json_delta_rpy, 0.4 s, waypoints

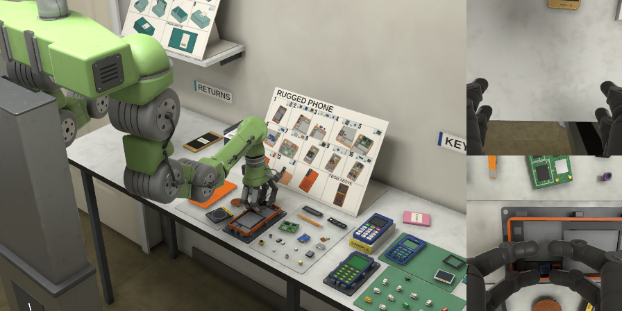R 526 -139 23, -2 -14 -99, -100 -3 3, 9, tips 18 -13 131, 18 12 130, -18 13 130, -18 -13 131. L 532 357 164, 0 0 -100, 0 -100 0, 126, tips 18 74 147, 18 -74 147, -18 -74 147, -18 74 147. Base. Camera -617 -1088 1077, 63 59 -50, 66 -75 -3

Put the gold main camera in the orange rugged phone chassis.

{"right": {"position": {"x": -0.1, "y": -0.2, "z": 8.0}, "grip": 0.08, "thumb": {"thumb_x": 0.0, "thumb_y": -0.5, "thumb_z": 0.2}, "index": {"index_x": 0.0, "index_y": 0.9, "index_z": 0.3}, "middle": {"middle_x": 0.0, "middle_y": 0.5, "middle_z": 0.0}, "ring": {"ring_x": 0.0, "ring_y": -0.6, "ring_z": 0.0}}, "left": {"position": {"x": 0.0, "y": 0.2, "z": -0.1}}, "base": {"forward": -0.1, "left": -0.1, "turn_left": 0.0}}
